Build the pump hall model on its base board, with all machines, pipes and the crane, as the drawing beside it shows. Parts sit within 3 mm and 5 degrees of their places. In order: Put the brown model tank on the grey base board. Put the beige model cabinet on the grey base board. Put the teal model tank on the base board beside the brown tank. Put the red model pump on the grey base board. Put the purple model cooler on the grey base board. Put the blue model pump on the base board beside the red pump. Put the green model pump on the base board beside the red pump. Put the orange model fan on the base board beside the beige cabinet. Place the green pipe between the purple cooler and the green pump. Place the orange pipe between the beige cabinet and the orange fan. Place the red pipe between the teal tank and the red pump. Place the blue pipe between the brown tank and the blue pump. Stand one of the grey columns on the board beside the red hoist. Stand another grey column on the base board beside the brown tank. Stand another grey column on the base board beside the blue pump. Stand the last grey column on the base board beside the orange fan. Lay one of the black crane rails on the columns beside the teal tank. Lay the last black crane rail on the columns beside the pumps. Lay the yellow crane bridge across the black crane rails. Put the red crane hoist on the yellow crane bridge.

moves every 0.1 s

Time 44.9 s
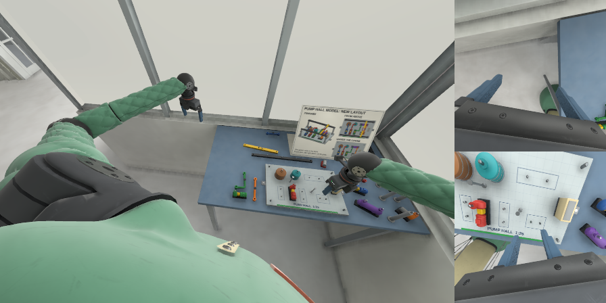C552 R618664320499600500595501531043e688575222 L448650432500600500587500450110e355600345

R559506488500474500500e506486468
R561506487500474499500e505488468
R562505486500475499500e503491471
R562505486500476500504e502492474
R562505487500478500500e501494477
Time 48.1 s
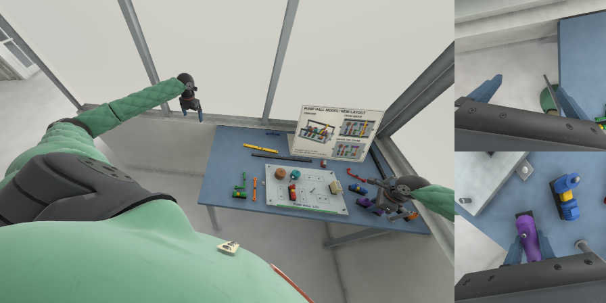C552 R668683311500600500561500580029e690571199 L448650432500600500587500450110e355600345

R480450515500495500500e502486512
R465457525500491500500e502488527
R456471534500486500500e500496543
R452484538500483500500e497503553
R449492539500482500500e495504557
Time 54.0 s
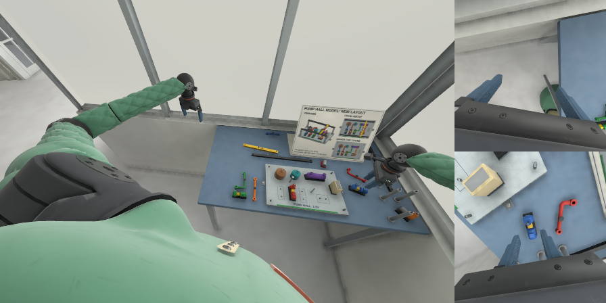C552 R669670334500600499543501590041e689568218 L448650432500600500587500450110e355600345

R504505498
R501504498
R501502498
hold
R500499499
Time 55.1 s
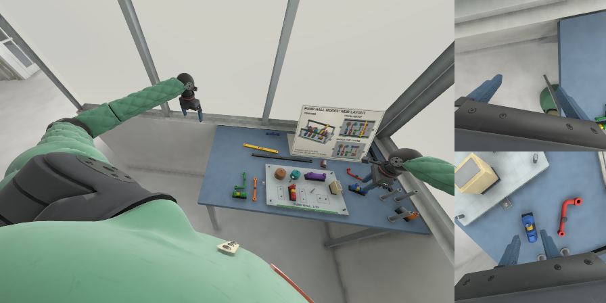C552 R670676334500600500543500590041e689571218 L448650432500600500587500450110e355600345

R500534499e496514514
R499527499
R499516499
R500507499
R500503498501500500476
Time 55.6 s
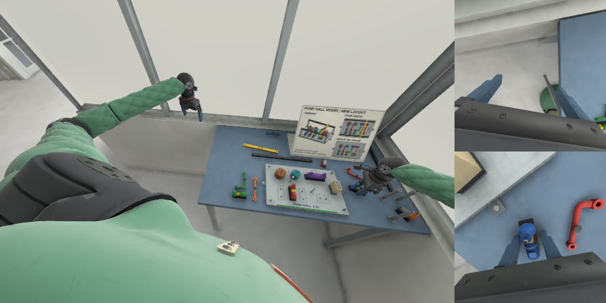C552 R669688334500600500543500590041e688576221 L448650432500600500587500450110e355600345

R501501498
hold
hold
R500498499
R500493499
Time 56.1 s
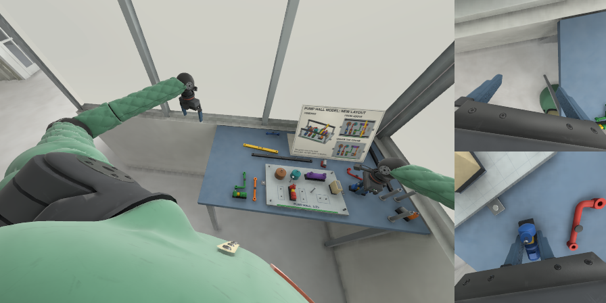C552 R669688334500600500543500590027e688576221 L448650432500600500587500450110e355600345

R500484499
R497468499500501500500
R491454498500503500500e503482497
R475449498500507500500
R458455497500512501500
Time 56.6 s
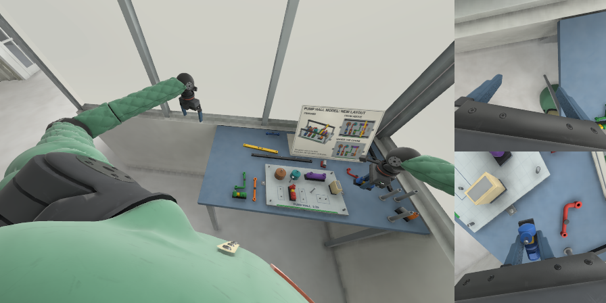C552 R662670333500600501550499587027e689569217 L448650432500600500587500450110e355600345

R446472496499517501500
R440484496499521501500e497503519
R438494497499524500500e496506524
R439497497500526500500e495508526
R438498496500527501500e494511527
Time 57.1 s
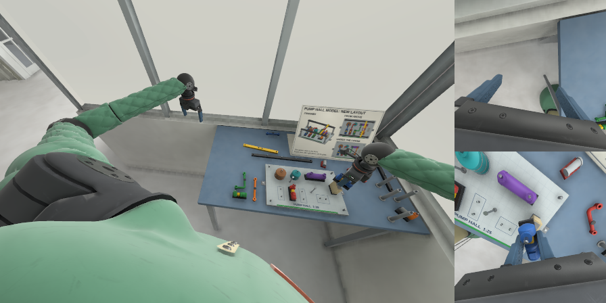C552 R632664332500600500580499560027e688570224 L448651432500600500587500450110e355600345

R438497495500527501500e493514528
R437497495500528501500e490516533
R438497496500527500500e489517535
R439497496500527500500e487517537
R438498496500526501500e485519538
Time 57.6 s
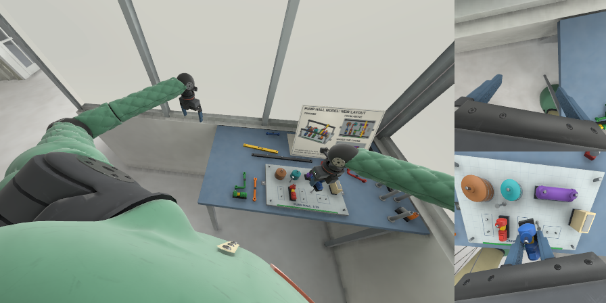C552 R600663330501600500599499515027e684577238 L448650432500600500587500450110e356600345

R438500496500523501500e482522540
R437505496500520501500e479525542
R442517496500515500500e476530541
R453529497500509500500e476532533
R471534497e481528521
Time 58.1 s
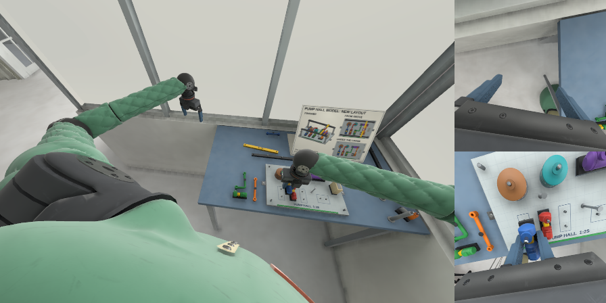C552 R571672328500600500599500488027e674590257 L448650432500600500587500450110e356600345

R489530498e489520508
R498522498e495513502
R500514498
R500507499
R500504499
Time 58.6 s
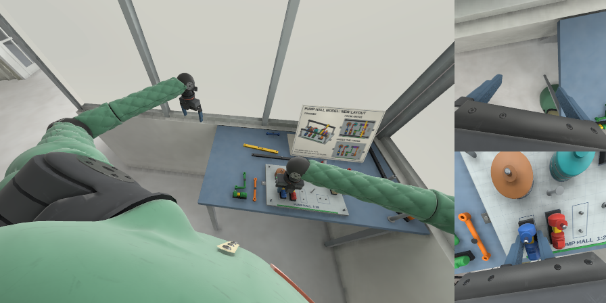C552 R569681328500600500599500488027e671597259 L448650432500600500587500450110e356600345

R501501499
R501500499
hold
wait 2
R500500499
R500501499501501500500
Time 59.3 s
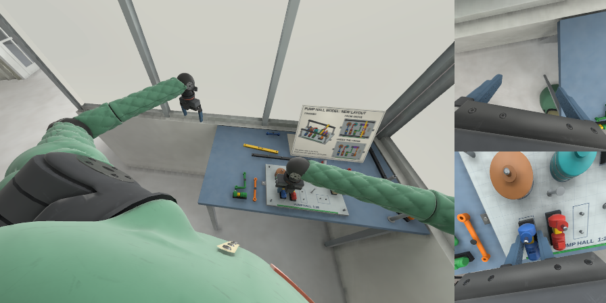C552 R570682328500600500599500488027e671597259 L448650432500600500587500450110e356600345

R501502499
R501502499
R500503499
R500503499
R500503499
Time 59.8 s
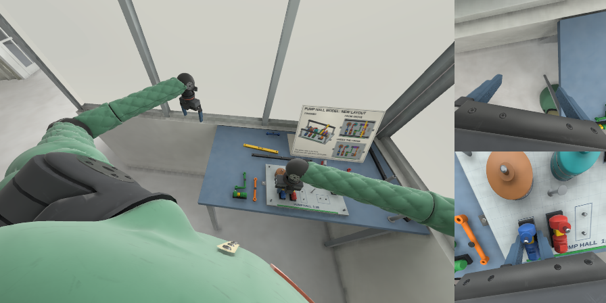C552 R570684328500600501599500487027e670598258 L448650432500600500587500450110e356600345

R500503499
hold
hold
R501500498500500500515
R501500498500500500511
hold
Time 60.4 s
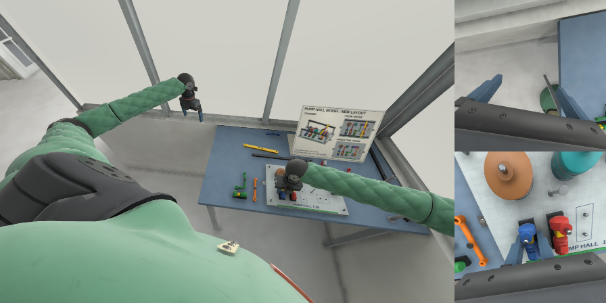C552 R570685328500600501599500487030e670599258 L449650432500600500587500450110e356600345

hold
R500497499
R500489499
R499478499
R494462499500496500500e503481510
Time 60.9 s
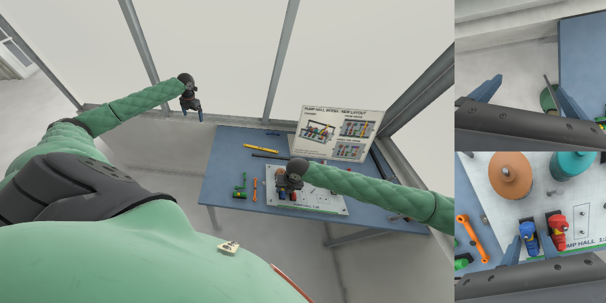C552 R570681328500600501599500487038e671597258 L448650432500600500587500450110e356600345

R487451498500491500500e500475518
R474456498500480500500e493477528
R462470496500469500505e484484537
R456485496500460500500e477489543
R458496497500457500504e475492542
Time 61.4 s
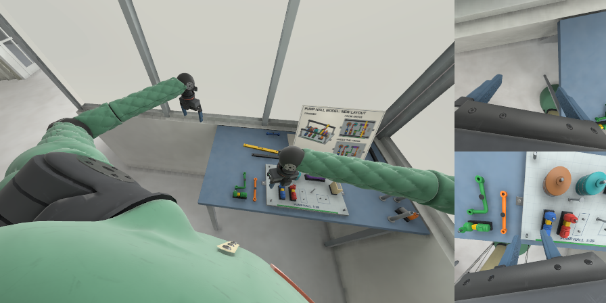C552 R555664327500600501596500528043e667587272 L448650432500600500587500450110e356600345

R459501497499456500500
R460503496499456500500
R459505496500456500500
R458506496500457500500e467493540
R458506497500460500500
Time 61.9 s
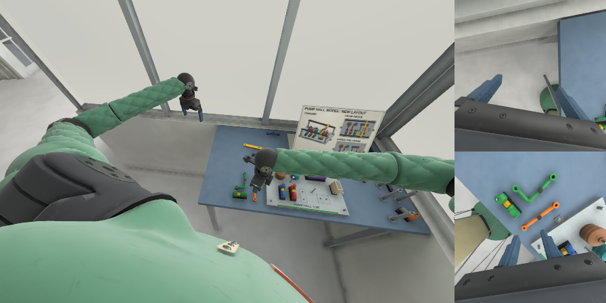C552 R534666326500600500547500588042e652584292 L449650431500600500587500450110e356600345

R458505497500464500500
R465505496500476500500
R474504497500487501500
R485505497500495501500
R493505498
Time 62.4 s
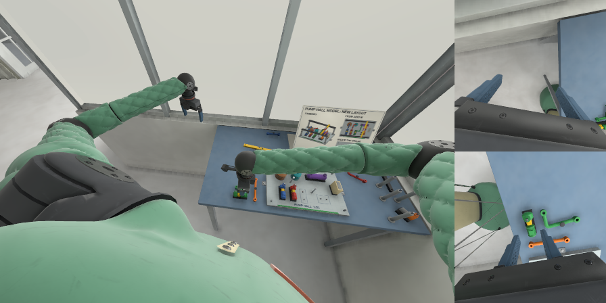C552 R518670325500600499510501600042e639584304 L449650431500600500587500450110e357600344

R498504499501500500500
R500503499
hold
hold
R500499499
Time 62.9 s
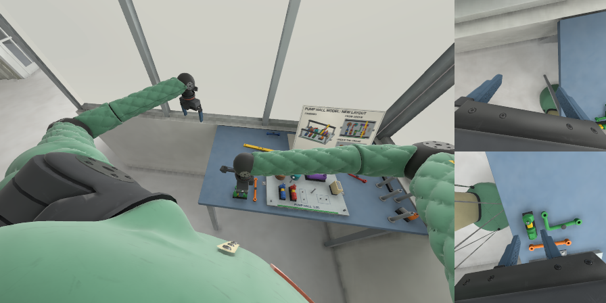C552 R517671325500600500509500600042e638585305 L449650431500600500587500450110e357600345

hold
R500501499
R500511499
R500523499
R501532498
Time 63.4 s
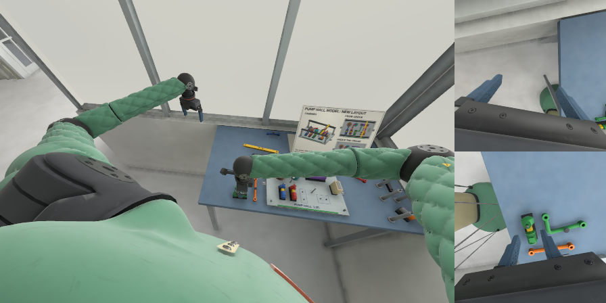C552 R517678325500600500510500600042e637588304 L449650431500600500587500450110e357600345

R501535498e493519498
R500526499500500500500
R499516499
R500507498
R500503498500500500475
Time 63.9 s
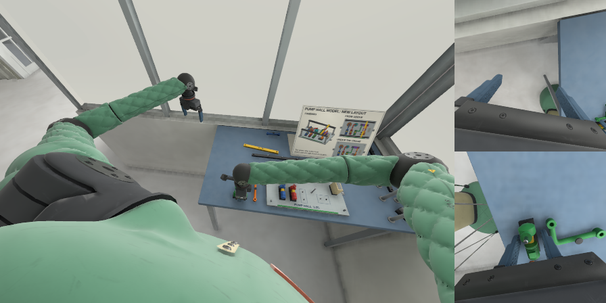C552 R517689325500600500510500600042e635595303 L449650431500600500587500450110e357600344

hold
hold
R501499499
R501498499
R501493499
R502485499500501500500
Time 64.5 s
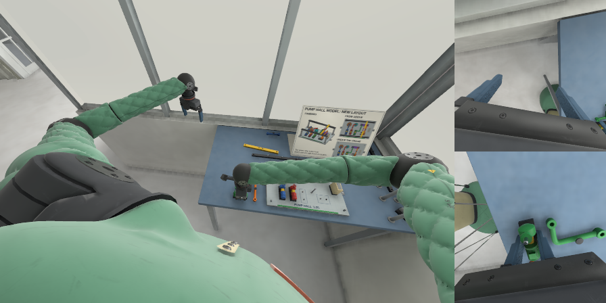C552 R517688325500600500510500600027e635595303 L449650431500600500587500450110e357600345

R514476499500506500500
R529470498500513500500
R543471498500521500500
R550474497500527500500e541487466
R553479498500532500500e541490461
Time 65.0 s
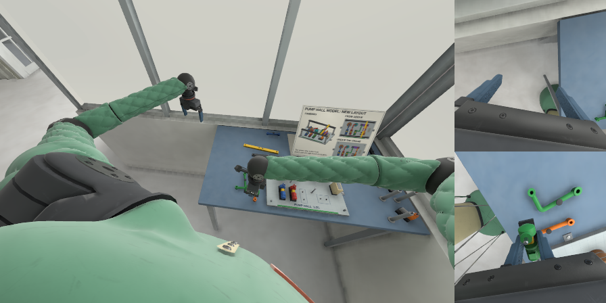C552 R533675325500600500537500593027e651588292 L449650431500600500587500450110e357600345

R552482498500535500500e538493459
R552483498500537500500
R550483498500536500500
R551483498500537499500
R551484498500536499500e526492459
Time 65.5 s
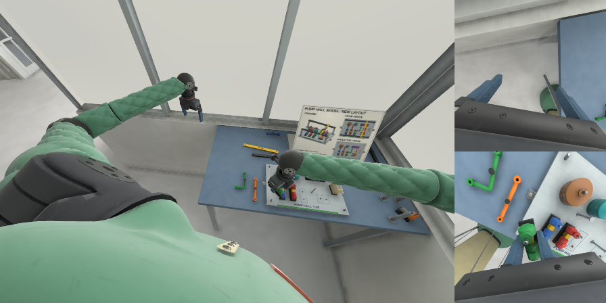C552 R560666325500600500586500551027e669585268 L449650432500600500587500450110e356600345

R552483498500535500500e525489458
R554483499500535500500
R556491498500532500500
R555502498500528500500
R545522497500518500500
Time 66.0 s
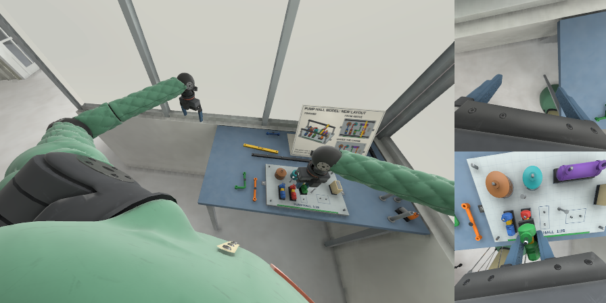C552 R587662325499600500600501494027e682581244 L448650432500600500587500450110e356600345

R532539498500507499500e502513484
R516542499500501499500e497515498
R506534500e495515503
R500522499e495512505
R500513498
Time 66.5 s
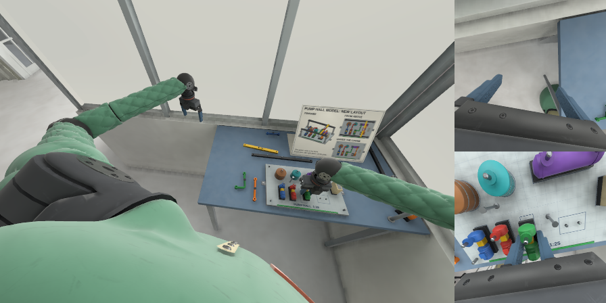C552 R596680325500600500599500488027e681587239 L448650432500600500587500450110e356600345

R500507498
R500504498
R500501499
R500500499
hold
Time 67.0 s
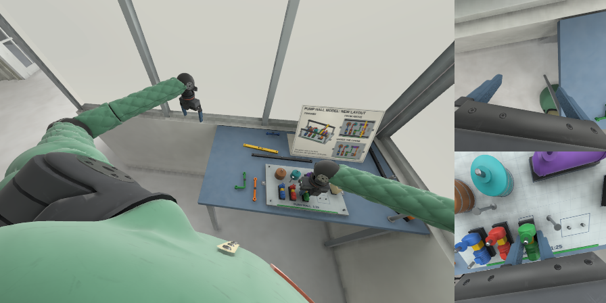C552 R596682325500600500599500488027e681589240 L448650432500600500587500450110e356600345

hold
hold
R500500499
R500501500
R500502500
R500502499
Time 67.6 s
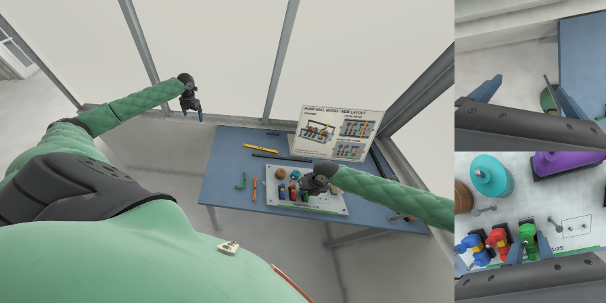C552 R596683325500600500599500488027e681589240 L448650432500600500587500450110e356600345

R500503499
R500503499
R500503499
R501502499
R501501499500500501500
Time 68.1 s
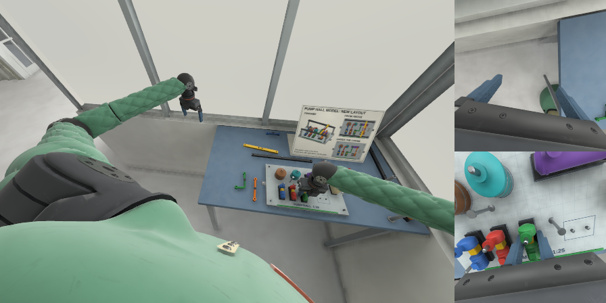C552 R596685325500600500599500488027e680590240 L448650432500600500587500450110e356600345

hold
R500500498
hold
R500500498500500500515
R500500498500500500511
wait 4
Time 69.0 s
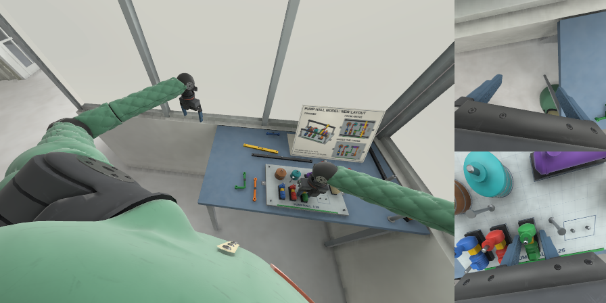C552 R596685325500600500599500488038e680590240 L448650432500600500587500450110e356600345

R501497499
R500489499
R501478499
R508462498501498500500e507479496
R517451495501494500500e511469489
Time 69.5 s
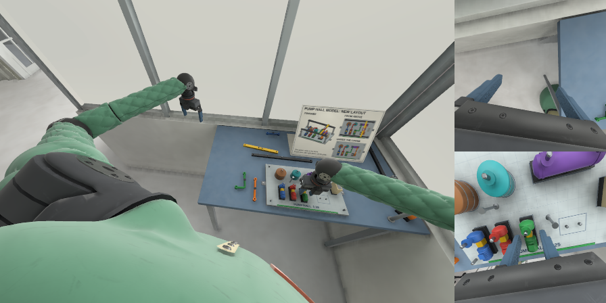C552 R597677325500600500599500489038e682586238 L448650432500600500587500450110e356600345

R532455492500487500500
R544467490499480500506
R552480488499475500500
R554488488500471500514
R554493489500469500500e507482469
